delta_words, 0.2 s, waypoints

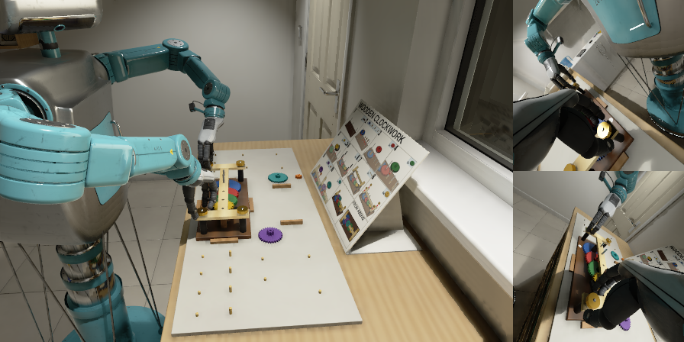R -141 469 724, -1 100 1, 44 0 90, 37, tips 15 21 124, 24 73 125, 7 73 125. L -156 469 993, 1 100 0, 12 0 99, 37, tips 15 -20 124, 24 -72 126, 7 -73 126. Base. Camera 564, 0 45 89, 100 1 0

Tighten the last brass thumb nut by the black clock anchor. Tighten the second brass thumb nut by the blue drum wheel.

R right 0 tipaway 0 open 1t500500500i500500501m500500501 L right 0 ccw 1 open 1t500500500i500500500m500499500 B500500500
